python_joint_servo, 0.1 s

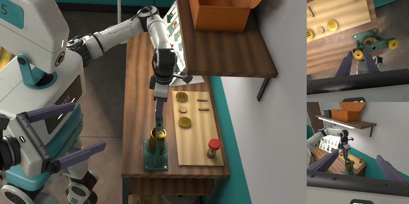R joints 72 55 4 122 -64 86 19, 330 -170 535, 46 85 -27, 87 -49 -7, 128. L joints 112 52 -93 113 -72 98 76, 400 223 222, 0 0 -100, 25 -97 0, 37. Torso joints 394. Base. Camera 624 -578 1154, -21 65 -73, 93 37 7
right.servo_j([1.263, 0.967, 0.065, 2.134, -1.119, 1.503, 0.336])
right.gripper.move(0.128)
left.servo_j([1.955, 0.911, -1.627, 1.970, -1.257, 1.707, 1.325])
left.gripper.move(0.037)
torso.move(0.394)
base.move(0.000, 0.000, 0.000)

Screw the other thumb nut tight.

right.servo_j([1.266, 0.967, 0.062, 2.132, -1.119, 1.503, 0.336])
left.servo_j([2.000, 0.906, -1.681, 1.968, -1.239, 1.680, 1.789])
